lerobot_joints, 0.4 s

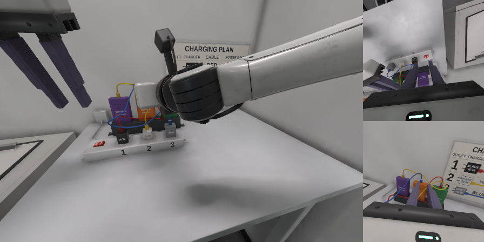R joints 139 17 -112 113 -137 54 105, 554 69 174, 90 40 -19, 41 -91 0, 24. L joints 159 36 -117 91 -52 98 51, 419 209 190, 30 3 -95, -7 100 1, 36. Torso joints 112. Base. Head -3 26. Camera 161 -5 263, 90 -5 -44, -5 -100 0
{"right_j1.pos": 138.8, "right_j2.pos": 17.0, "right_j3.pos": -112.2, "right_j4.pos": 113.3, "right_j5.pos": -137.2, "right_j6.pos": 53.7, "right_j7.pos": 105.4, "right_grip.pos": 19, "left_j1.pos": 158.8, "left_j2.pos": 36.1, "left_j3.pos": -116.9, "left_j4.pos": 90.8, "left_j5.pos": -51.5, "left_j6.pos": 97.8, "left_j7.pos": 50.6, "left_grip.pos": 28, "t1.pos": 112.4, "forward.pos": 0.0, "left.pos": 0.0, "turn_left.pos": 0.0, "pan.pos": -3.1, "tilt.pos": 26.2}

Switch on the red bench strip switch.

{"right_j1.pos": 152.6, "right_j2.pos": 26.5, "right_j3.pos": -108.5, "right_j4.pos": 112.3, "right_j5.pos": -88.6, "right_j6.pos": 59.0, "right_j7.pos": 74.4, "right_grip.pos": 31, "left_j1.pos": 157.5, "left_j2.pos": 47.1, "left_j3.pos": -107.6, "left_j4.pos": 122.2, "left_j5.pos": -76.7, "left_j6.pos": 88.0, "left_j7.pos": 77.8, "left_grip.pos": 10, "t1.pos": 111.8, "forward.pos": -0.1, "left.pos": 0.0, "turn_left.pos": 0.0, "pan.pos": -3.2, "tilt.pos": 26.2}
